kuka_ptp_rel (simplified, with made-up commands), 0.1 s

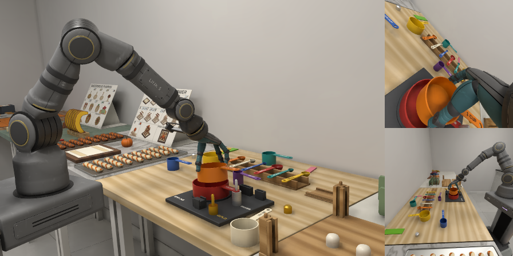R joints 78 32 44 113 -24 9 -8, 457 -261 109, 2 -1 -100, 96 -27 3, 81, tips 12 -13 102, 18 86 105, 3 85 105. Torso joints 594. Base. Camera -470 -929 444, 77 61 -19, 61 -79 -6

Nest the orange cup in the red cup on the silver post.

PTP_REL {A1 2.38, A2 1.20, A3 2.10, A4 0.24, A5 0.37, A6 -0.17, A7 -0.96}
GRIP(70.2)
